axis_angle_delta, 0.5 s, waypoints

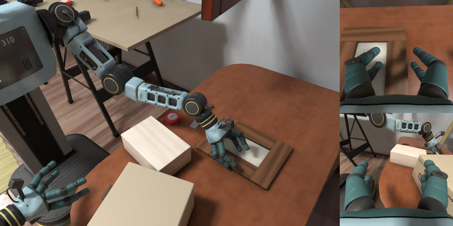R 421 -74 145, -10 97 -20, 99 12 11, 112, tips 19 -66 131, 19 66 131, -19 66 131, -19 -66 131. L 729 343 48, 77 -1 -64, -4 -100 -3, 67, tips 19 42 131, 19 -41 131, -19 -41 131, -19 42 131. Camera 896 -156 697, -50 55 -67, 78 63 -6

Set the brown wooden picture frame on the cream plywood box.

right position: 0.0 0.0 0.0; rotation: 0.00 -1.00 0.05 0.1
left position: 0.1 0.1 -2.2; rotation: 0.00 -0.67 0.74 0.6; gripper: 6.8; thumb: 0.0 0.0 0.0; index: 0.0 -0.1 0.0; middle: 0.0 -0.1 0.0; ring: 0.0 0.1 0.0
